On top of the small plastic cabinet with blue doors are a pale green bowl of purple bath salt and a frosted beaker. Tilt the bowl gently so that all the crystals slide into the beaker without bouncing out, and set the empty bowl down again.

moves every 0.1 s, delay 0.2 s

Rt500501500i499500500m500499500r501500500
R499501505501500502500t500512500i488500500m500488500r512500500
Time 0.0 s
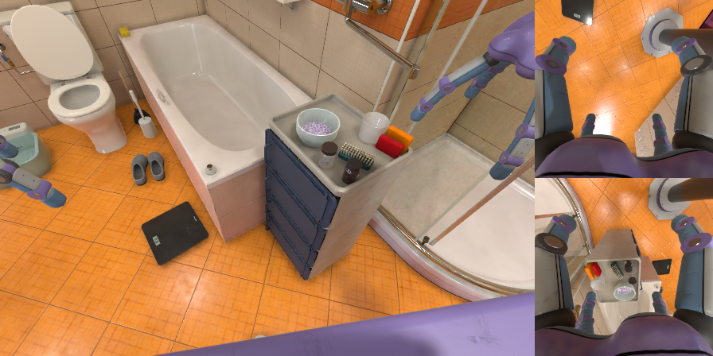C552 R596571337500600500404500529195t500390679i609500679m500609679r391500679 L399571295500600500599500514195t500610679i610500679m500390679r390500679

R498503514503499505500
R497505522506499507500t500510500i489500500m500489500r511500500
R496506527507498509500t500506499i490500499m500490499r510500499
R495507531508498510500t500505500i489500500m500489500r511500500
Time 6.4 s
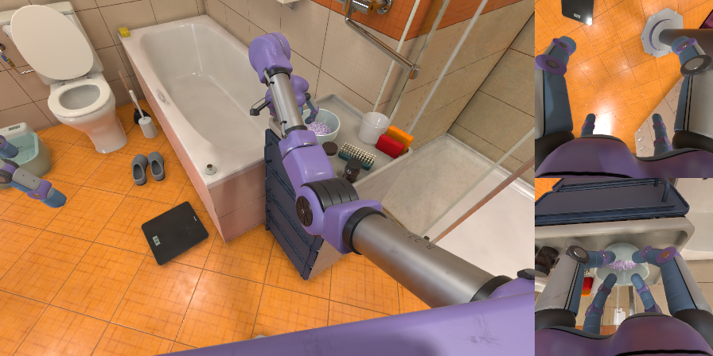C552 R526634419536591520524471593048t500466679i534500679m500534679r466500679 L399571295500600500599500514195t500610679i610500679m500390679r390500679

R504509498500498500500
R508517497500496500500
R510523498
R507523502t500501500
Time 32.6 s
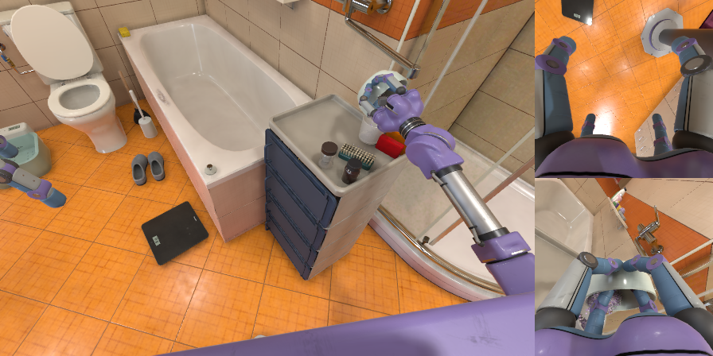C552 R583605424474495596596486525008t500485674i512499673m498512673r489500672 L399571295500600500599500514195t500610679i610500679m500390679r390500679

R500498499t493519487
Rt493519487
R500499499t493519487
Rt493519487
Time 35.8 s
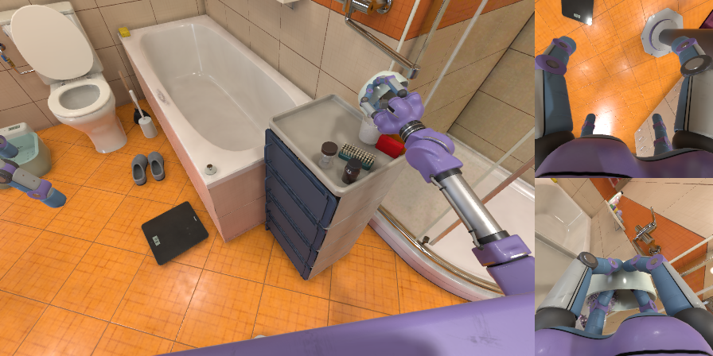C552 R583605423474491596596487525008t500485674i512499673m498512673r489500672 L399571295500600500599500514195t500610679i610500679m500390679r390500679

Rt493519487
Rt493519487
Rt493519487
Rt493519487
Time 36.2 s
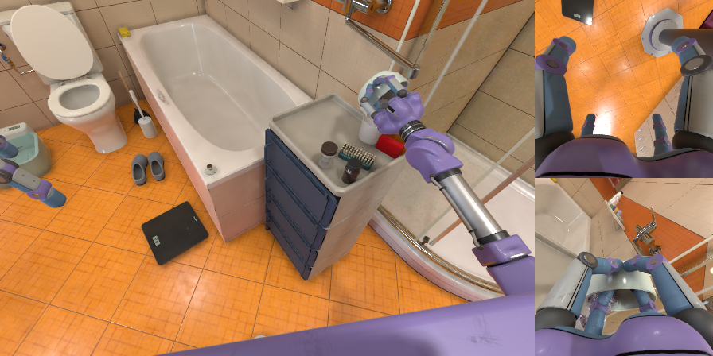C552 R583605423474491596596487525008t500485674i512499673m498512673r489500672 L399571295500600500599500514195t500610679i610500679m500390679r390500679

Rt493519487
Rt493519487
Rt493519487
Rt493519487
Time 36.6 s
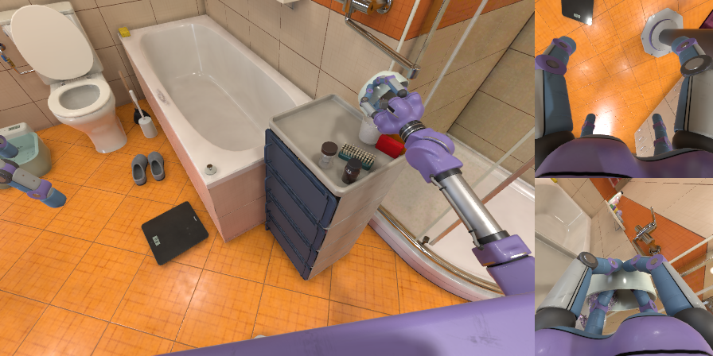C552 R583605423474491596596487525008t500485674i512499673m498512673r489500672 L399571295500600500599500514195t500610679i610500679m500390679r390500679

Rt493519487
Rt493519487
Rt493519487m520469471
Rt493519487
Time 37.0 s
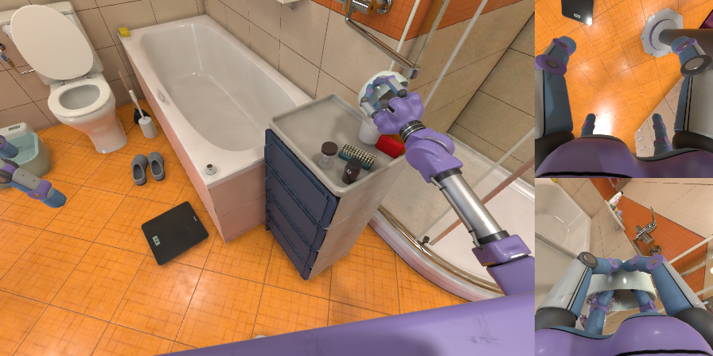C552 R583605423474491596596487525008t500485674i512499673m498512673r489500672 L399571295500600500599500514195t500610679i610500679m500390679r390500679

Rt493519487
Rt493519487
Rt493519487
Rt493519487
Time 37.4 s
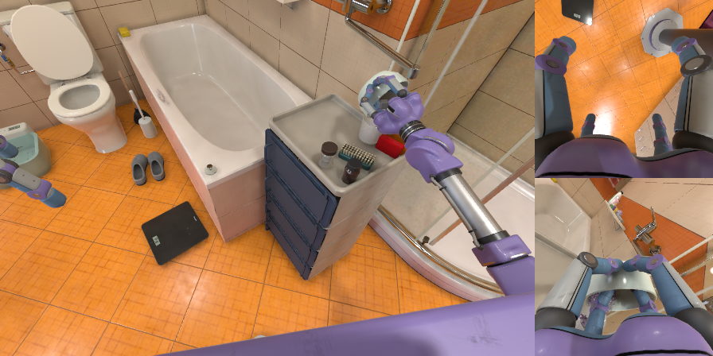C552 R583605423474491596596487525008t500485674i512499673m498512673r489500672 L399571295500600500599500514195t500610679i610500679m500390679r390500679

Rt493519487
Rt493519487
Rt493519487
Rt493519487
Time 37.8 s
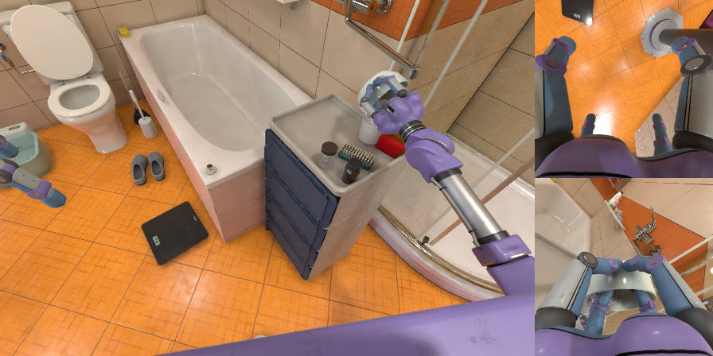C552 R583605423474491596596487525008t500485674i512499673m498512673r489500672 L399571295500600500599500514195t500610679i610500679m500390679r390500679

Rt493519487
Rt493519487
Rt493519487
Rt493519487r529492476
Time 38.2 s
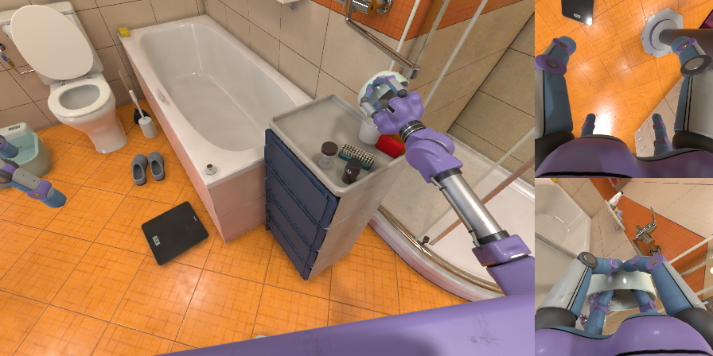C552 R583605423474491596596487525008t500485674i512499673m498512673r489500672 L399571295500600500599500514195t500610679i610500679m500390679r390500679

Rt493519487
Rt493519487i475511481
Rt493519487
Rt493519487
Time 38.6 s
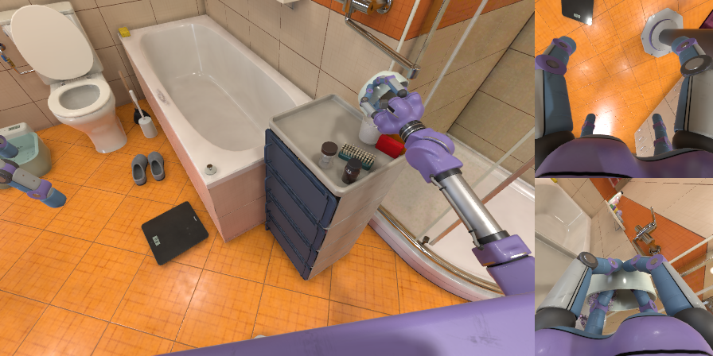C552 R583605423474491596596487525008t500485674i512499673m498512673r489500672 L399571295500600500599500514195t500610679i610500679m500390679r390500679

Rt493519487
Rt493519487
Rt493519487
Rt493519487
R500498500502500500500t493519487
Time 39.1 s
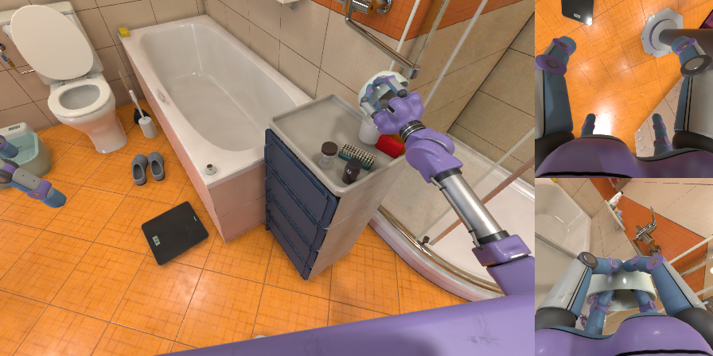C552 R583605423474491596596487525008t500485674i512499673m498512673r489500672 L399571295500600500599500514195t500610679i610500679m500390679r390500679

Rt493519487
R500499499t493519487
Rt493519487
Rt493519487
R500498499502500499500t493519487
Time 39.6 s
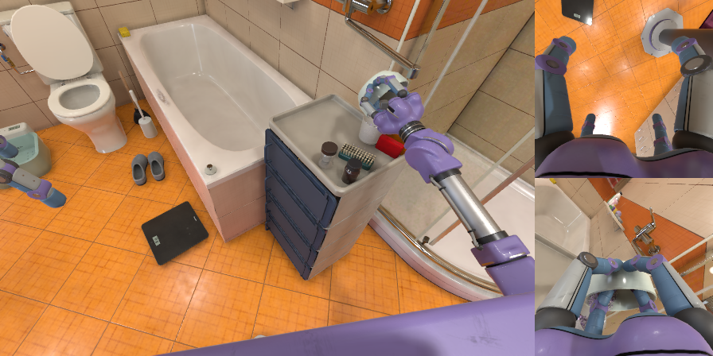C552 R583605423474490596596488525008t500485674i512499673m498512673r489500672 L399571295500600500599500514195t500610679i610500679m500390679r390500679

Rt493519487
R501499499502500500500t493519487
Rt493519487
Rt493519487
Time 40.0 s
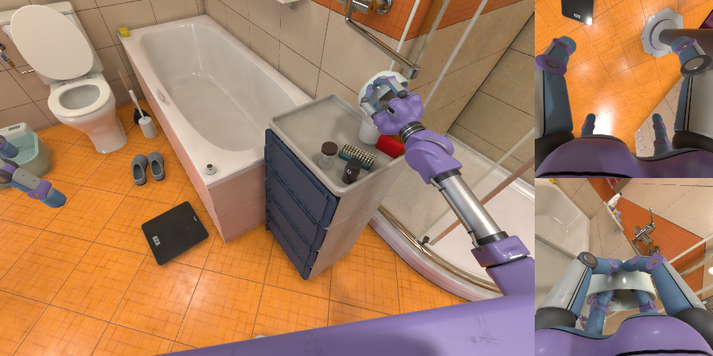C552 R583605423474490596596487525008t500485674i512499673m498512673r489500672 L399571295500600500599500514195t500610679i610500679m500390679r390500679

Rt493519487
Rt493519487
R500498499502500500500t493519487
Rt493519487
R500499499t493519487
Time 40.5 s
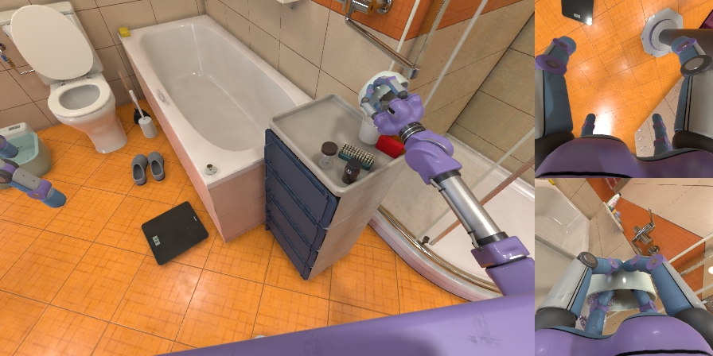C552 R584605423474489596596488524008t500485674i512499673m498512673r489500672 L399571295500600500599500514195t500610679i610500679m500390679r390500679

R500499499t493519487
Rt493519487
R500498499502500500500t493519487
R500498498t493519487
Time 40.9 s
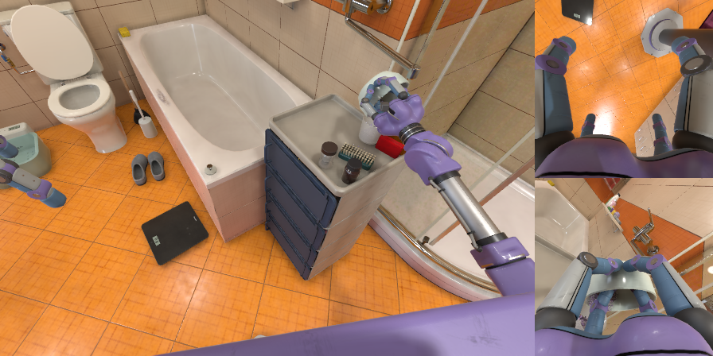C552 R584605423474488596596488524008t500485674i512499673m498512673r489500672 L399571295500600500599500514195t500610679i610500679m500390679r390500679

Rt493519487
R500499499t493519487
R500498499502500499500t493519487
R501498499t493519487
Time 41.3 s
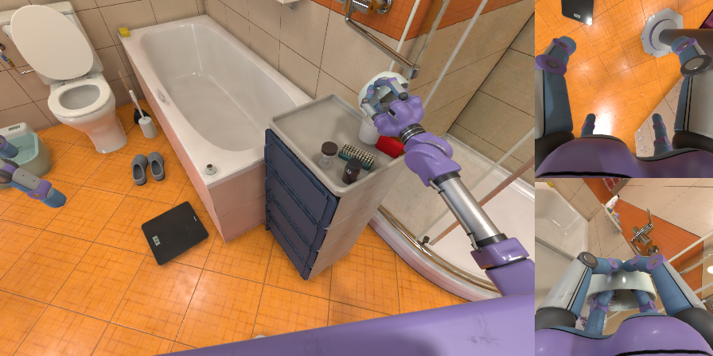C552 R584605422474487596596489524008t500485674i512499673m498512673r489500672 L399571295500600500599500514195t500610679i610500679m500390679r390500679

R501499499502500500500t493519487
Rt493519487i475511480
Rt493519487
Rt493519487
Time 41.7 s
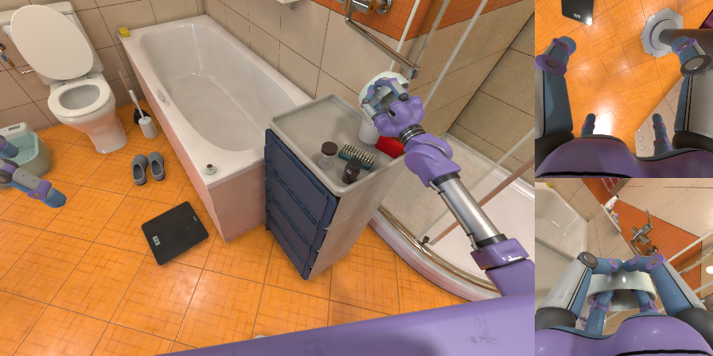C552 R584606422474486596596489524008t500485674i512499673m498512673r489500672 L399571295500600500599500514195t500610679i610500679m500390679r390500679

R500498499t493519487
R500498499502500500500t493519487
Rt493519487
R500499499t493519487
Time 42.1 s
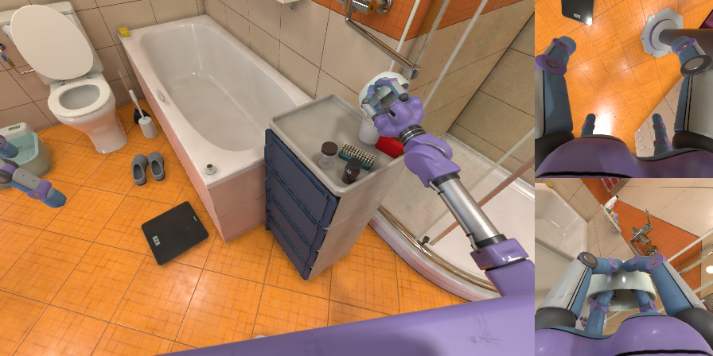C552 R584606422474486596596489524008t500485674i512499673m498512673r489500672 L399571295500600500599500514195t500610679i610500679m500390679r390500679

R500499498t493519487
Rt493519487
R500498499502500500500t493519487
R500498499t493519487
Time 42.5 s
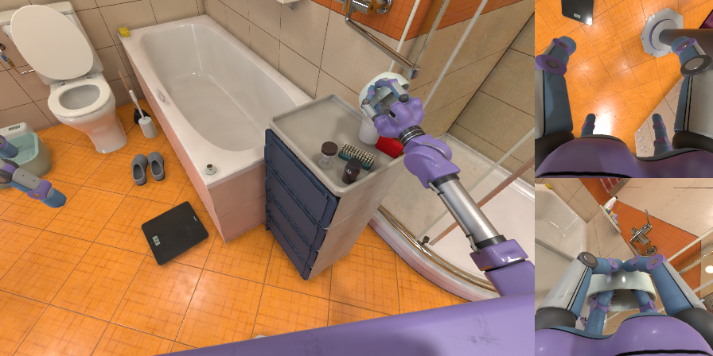C552 R584606422474485596596489524008t500485674i512499673m498512673r489500672 L399571295500600500599500514195t500610679i610500679m500390679r390500679

Rt493519487
Rt493519487
R500498499502500500500t493519487
Rt493519487
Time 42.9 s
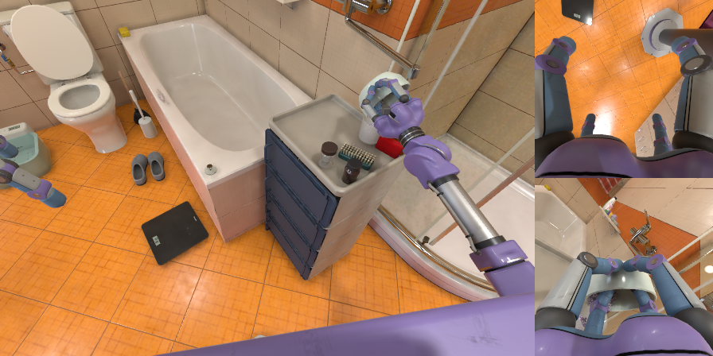C552 R584606422475484595597490524008t500485674i512499673m498512673r489500672 L399571295500600500599500514195t500610679i610500679m500390679r390500679

R501499498t493519487
R501499498502500499500t493519487
Rt493519487
Rt493519487
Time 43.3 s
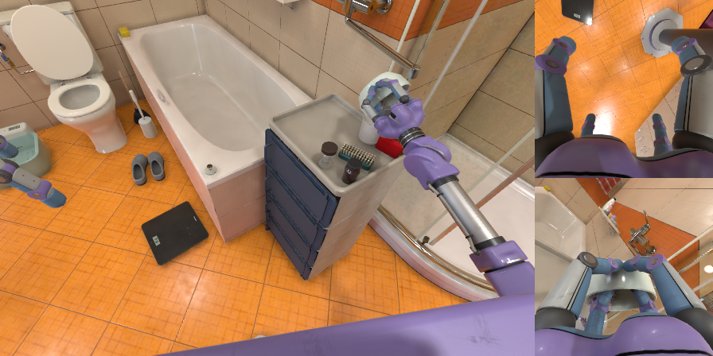C552 R585606421475483595597490524008t500485674i512499673m498512673r489500672 L399571295500600500599500514195t500610679i610500679m500390679r390500679

R500498499502500500500t493519487
Rt493519487
Rt493519487
R500499499502500500500t493519487
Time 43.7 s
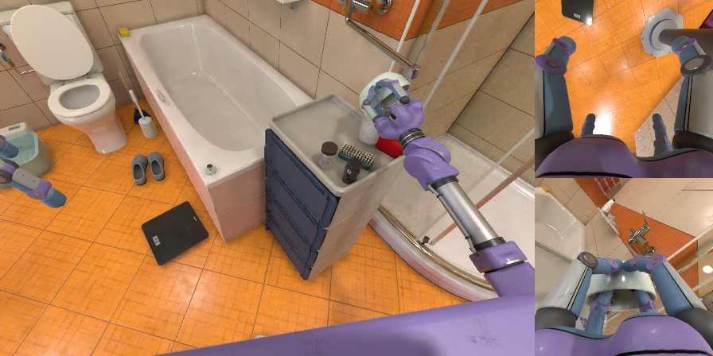C552 R585606421475482595597490524008t500485674i512499673m498512673r489500672 L399571295500600500599500514195t500610679i610500679m500390679r390500679

Rt493519487
R500498498t493519487
R500498498502500500500t493519487
Rt493519487
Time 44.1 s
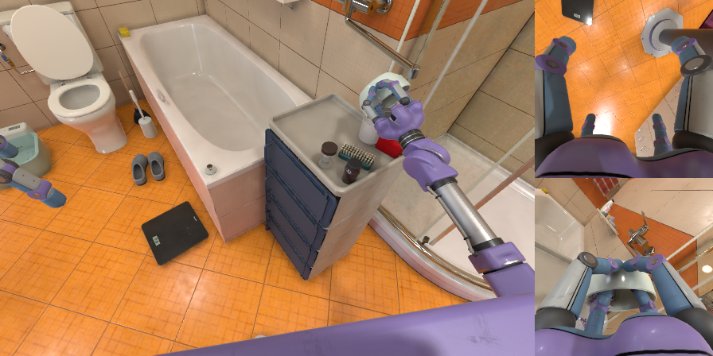C552 R585606421475481595597491524008t500485674i512499673m498512673r489500672 L399571295500600500599500514195t500610679i610500679m500390679r390500679

R501499499502500500500t493519487
Rt493519487
R501498498502500500500t493519487
R500498498t493519487
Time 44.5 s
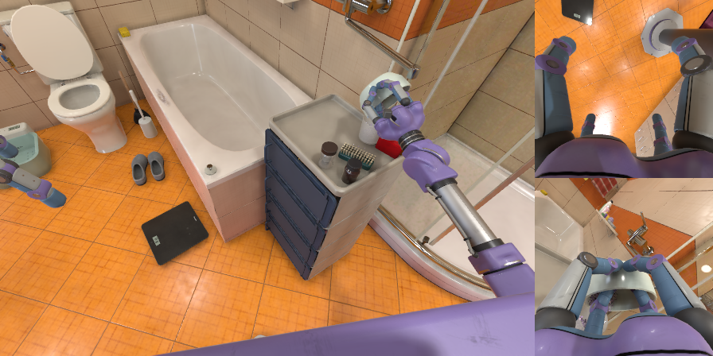C552 R585606420475480595597491524008t500485674i512499673m498512673r489500672 L399571295500600500599500514195t500610679i610500679m500390679r390500679

R500499498502500500500t493519487r529491476
Rt493519487
R500499499502500500500t493519487
R501498499503500500500t493519487
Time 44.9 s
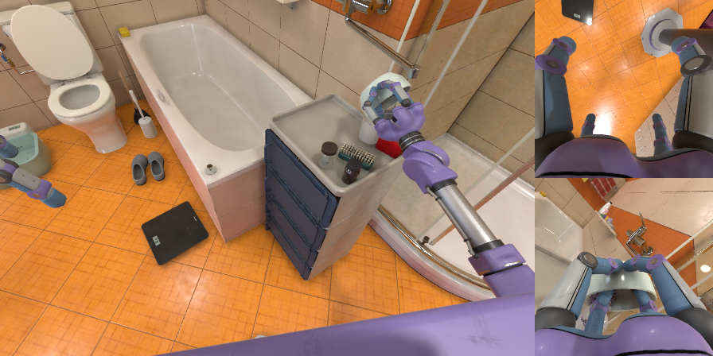C552 R585606420475478594597492524008t500485674i512499673m498512673r489500672 L399571295500600500599500514195t500610679i610500679m500390679r390500679

R501498498t493519487
Rt493519487
R500499499t493519487
Rt493519487
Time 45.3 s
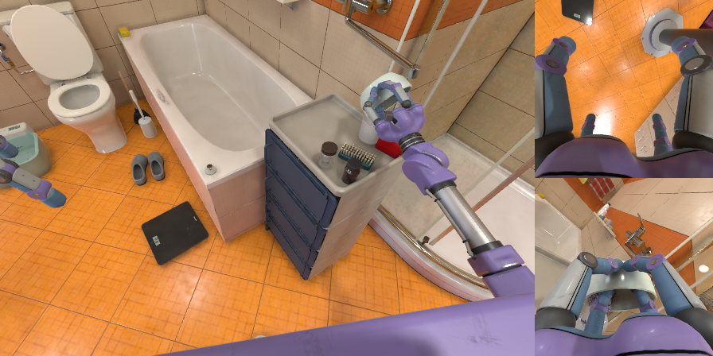C552 R586606419475477594597492524008t500485674i512499673m498512673r489500672 L399571295500600500599500514195t500610679i610500679m500390679r390500679

Rt493519487
Rt493519487
Rt493519487
Rt493519487
R500498499502500500500t493519487
Rt493519487
R500499499t493519487
Rt493519487
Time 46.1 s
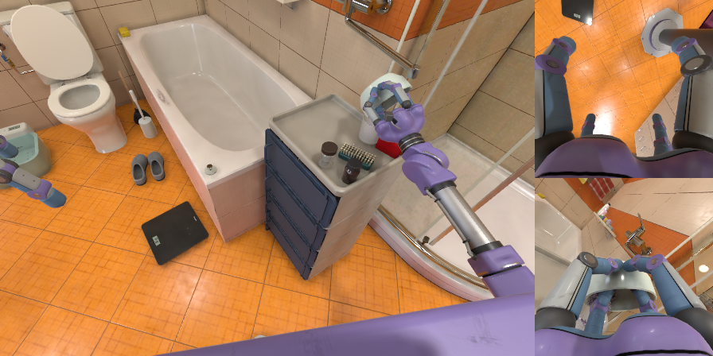C552 R586606419475476594597492523008t500485674i512499673m498512673r489500672 L399571295500600500599500514195t500610679i610500679m500390679r390500679

Rt493519487
R500498499502500500500t493519487
Rt493519487
R500499499t493519487
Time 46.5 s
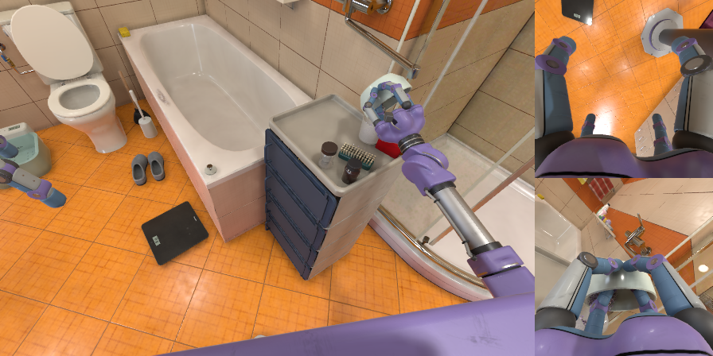C552 R586606419475476594597492523008t500485674i512499673m498512673r489500672 L399571295500600500599500514195t500610679i610500679m500390679r390500679

R500499499502500499500t493519487
Rt493519487
R500499499502500500500t493519487
Rt493519487
